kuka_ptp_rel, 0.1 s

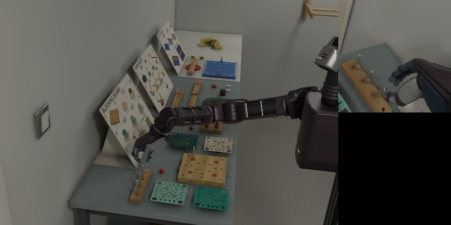R joints 67 16 -60 58 45 -62 22, 678 -59 115, 0 0 -100, 97 25 0, 21, tips 13 23 105, 20 56 106, 6 56 105, -8 34 55, -18 33 50. Torso joints 670. Base. Camera 380 1260 991, 14 -89 -44, -99 -16 3

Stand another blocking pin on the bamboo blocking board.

; hold
